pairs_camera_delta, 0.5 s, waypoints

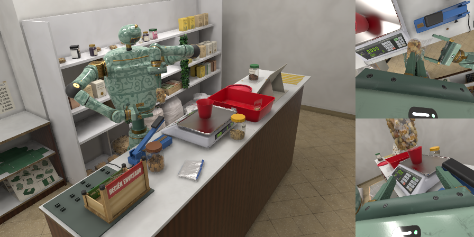R -181 -44 1772, 96 -14 25, 29 40 -87, 100. L -115 -207 1727, 10 94 32, -93 20 -30, 2. Base. Camera 942, -5 -90 -44

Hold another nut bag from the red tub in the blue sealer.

R: position x=+0 y=+0 z=+0 rotation rx=-0.1 ry=+0.0 rz=-0.1 | L: position x=+0 y=+0 z=+0 grip=-2 | base forward=+55 left=-93 turn_left=+0.0
